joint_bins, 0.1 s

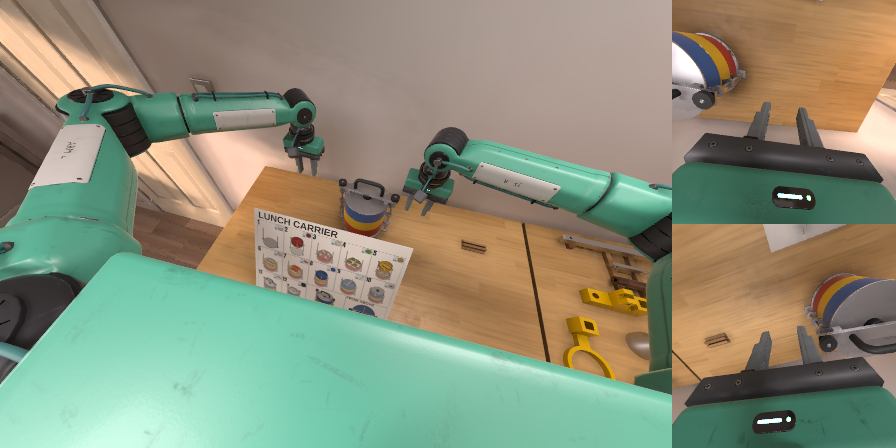R joints 79 33 -91 102 -100 85 79, 561 -113 219, 0 0 -100, 16 99 0, 37. L joints 86 43 -98 91 87 -79 -136, 634 243 219, 0 0 -100, 10 99 0, 37. Torso joints 847. Base. Camera 125 18 744, 52 13 -84, 25 -97 0

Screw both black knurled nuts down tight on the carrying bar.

done
